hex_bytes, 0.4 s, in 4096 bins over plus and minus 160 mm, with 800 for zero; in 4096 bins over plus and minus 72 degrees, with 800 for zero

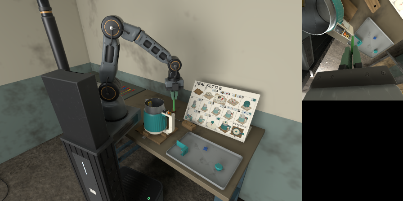R 105 434 848, 1 100 1, 100 -1 7, 7. Base. Camera 736, -3 47 88, 100 6 0

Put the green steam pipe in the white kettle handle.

7C778880B80180481EF1B800800800
